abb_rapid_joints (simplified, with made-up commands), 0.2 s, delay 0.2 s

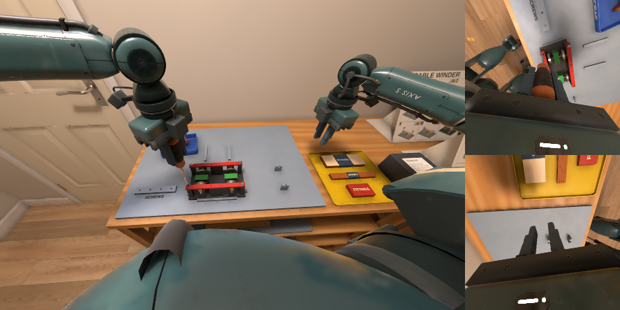R joints 76 82 -71 107 -90 96 -61, 390 -430 157, -1 0 -100, -100 8 0, 23. L joints 116 19 -103 104 113 -81 125, 391 24 223, -1 0 -100, 70 -71 -1, 29. Torso joints 391. Base. Head -18 47. Camera 105 -25 499, 65 -21 -73, -31 -95 0
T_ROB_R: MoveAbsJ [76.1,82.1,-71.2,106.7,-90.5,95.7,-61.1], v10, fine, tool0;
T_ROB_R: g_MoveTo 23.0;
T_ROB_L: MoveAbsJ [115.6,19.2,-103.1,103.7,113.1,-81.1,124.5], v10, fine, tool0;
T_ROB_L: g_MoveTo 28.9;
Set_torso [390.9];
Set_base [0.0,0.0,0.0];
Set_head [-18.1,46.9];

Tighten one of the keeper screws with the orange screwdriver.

T_ROB_R: MoveAbsJ [76.1,82.0,-71.2,106.6,-90.5,95.7,-61.1], v10, fine, tool0;
T_ROB_L: MoveAbsJ [113.2,19.9,-100.8,104.0,111.1,-82.5,101.4], v50, fine, tool0;
T_ROB_L: g_MoveTo 0.0;
Set_base [-0.2,-0.1,0.0];
Set_head [-18.0,46.9];
